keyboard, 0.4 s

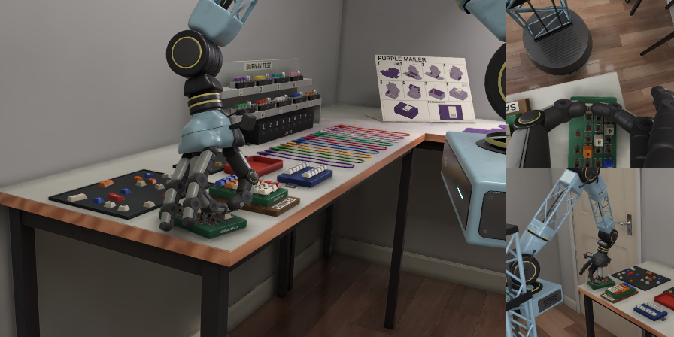R -30 307 930, 25 92 -29, -70 -3 -71, 6, tips 0 -17 157, 30 110 168, 0 12 159, -30 110 168. Camera 340, 1 24 97, 100 -4 0

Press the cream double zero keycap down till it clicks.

> a2 r3 w1 x4 thumb 0 2 1 index 0 15 -11 middle 0 -2 1 ring 0 15 -11
